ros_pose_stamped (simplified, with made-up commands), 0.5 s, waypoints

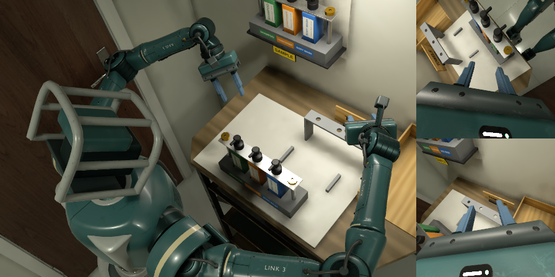R 617 -254 289, 59 57 -57, 69 -72 0, 48. L 478 95 278, -12 -51 -85, -68 67 -31, 48. Base. Camera -3 -583 1203, 28 53 -80, 71 -67 -20
right_pose: {position: {x: 0.6169, y: -0.2539, z: 0.2893}, orientation: {x: -0.822, y: -0.330, z: -0.430, w: 0.173}}
right_gripper: {position: 0.0480}
left_pose: {position: {x: 0.4785, y: 0.0948, z: 0.2775}, orientation: {x: 0.336, y: -0.901, z: 0.227, w: 0.153}}
left_gripper: {position: 0.0479}
base: {forward: 0.0000, left: 0.0000, turn_left: 0.000}

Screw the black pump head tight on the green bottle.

right_pose: {position: {x: 0.6168, y: -0.2538, z: 0.2892}, orientation: {x: -0.822, y: -0.330, z: -0.430, w: 0.173}}
left_pose: {position: {x: 0.5268, y: 0.1509, z: 0.2844}, orientation: {x: 0.541, y: -0.754, z: 0.309, w: 0.207}}
base: {forward: 0.0000, left: -0.0002, turn_left: 0.000}
